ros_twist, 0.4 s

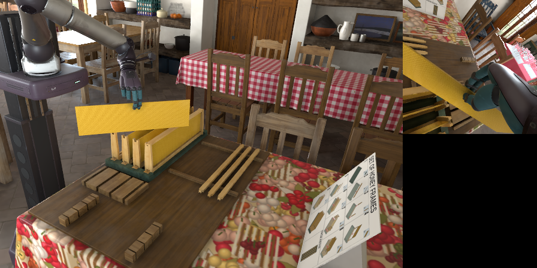R 497 65 1070, 3 -3 -100, 76 -64 4, 0, tips 15 39 124, 24 53 124, 7 52 125, -10 42 56, -22 41 51. Base. Camera 1234 -802 1526, -41 79 -45, 88 48 5

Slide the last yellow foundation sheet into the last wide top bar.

twist: {linear: {x: -0.114, y: 0.209, z: -0.006}, angular: {x: -0.01, y: -0.01, z: 0.70}}
gripper: {position: 0.000}
thumb: {thumb_x: 0.000, thumb_y: 0.000, thumb_z: 0.000}
index: {index_x: 0.000, index_y: 0.000, index_z: 0.000}
middle: {middle_x: 0.000, middle_y: 0.000, middle_z: 0.000}
ring: {ring_x: 0.000, ring_y: 0.000, ring_z: 0.000}
little: {little_x: 0.000, little_y: 0.000, little_z: 0.000}
cmd_vel: {linear: {x: 0.000, y: 0.000}, angular: {z: 0.000}}
